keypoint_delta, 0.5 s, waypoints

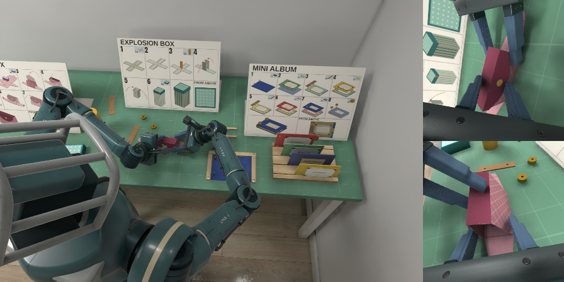R -171 1024 621, -79 61 11, 14 0 99, 53. L -227 994 605, 28 69 67, -11 72 -69, 38. Base. Camera 1056, -2 85 52, 100 3 0

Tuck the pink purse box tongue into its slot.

R500500500501500504499500496 L501500506500497504499503497 B500500500
